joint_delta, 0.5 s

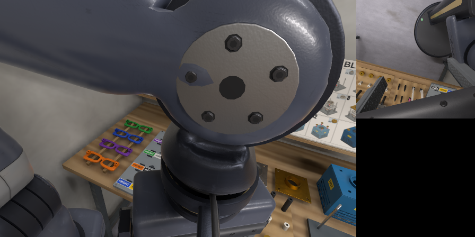R joints 115 -1 97 0 84 -115, -66 -267 320, 0 0 -100, 1 100 0, 110. Torso joints 494. Camera -154 -221 568, 81 -19 -55, -18 -98 8

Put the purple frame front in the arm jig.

R310473584502440744500
